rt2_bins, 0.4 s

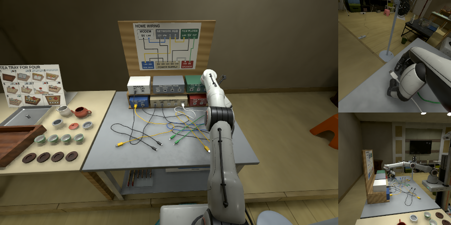R 727 -262 0, 17 -27 -95, -93 -37 -5, 17, tips 24 39 155, 24 93 157, 8 61 105, -14 57 94, -30 55 85. Base. Head -2 42. Camera 26 153 651, 74 -3 -67, -3 -100 0

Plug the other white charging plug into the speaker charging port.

0 124 128 126 128 128 122 224 128 128 128 127 129 128 128 128 128 128 128 128 128 128 128 128 128 128 128 128
